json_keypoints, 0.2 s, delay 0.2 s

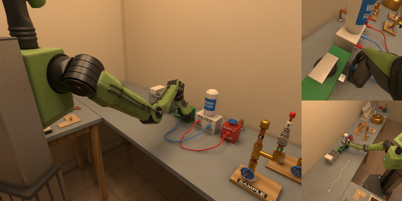R 586 -449 41, 34 17 -92, -47 -82 -32, 2, tips 18 35 105, 19 57 108, 7 46 63, -10 43 55. Base. Camera -377 -497 567, 89 24 -40, 26 -97 0
{"arm": {"points": [545.4, -469.2, 152.2, 591.5, -439.8, 44.8, 581.2, -457.6, 37.8], "thumb": [17.8, 34.5, 105.5], "index": [19.0, 56.9, 108.1], "middle": [6.6, 45.6, 63.0], "ring": [-10.0, 43.3, 55.2]}, "base": [0.0, 0.0, 0.000]}

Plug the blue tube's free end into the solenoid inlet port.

{"arm": {"points": [538.1, -463.2, 152.5, 582.8, -434.8, 44.4, 573.4, -451.2, 38.0], "thumb": [19.3, 40.4, 103.8], "index": [20.0, 49.4, 103.8], "middle": [6.6, 45.6, 62.0], "ring": [-10.0, 43.3, 55.1]}}
